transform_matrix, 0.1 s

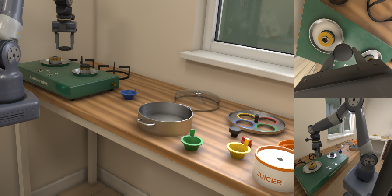R 441 207 1020, 0 -1 -100, 78 -63 0, 59. Base. Camera -388 -1279 1350, 65 69 -33, 74 -67 5
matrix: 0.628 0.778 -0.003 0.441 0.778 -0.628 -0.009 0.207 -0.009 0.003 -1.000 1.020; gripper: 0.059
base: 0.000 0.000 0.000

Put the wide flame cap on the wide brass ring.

matrix: 0.628 0.778 -0.001 0.445 0.778 -0.628 -0.003 0.251 -0.003 0.001 -1.000 1.015; gripper: 0.047
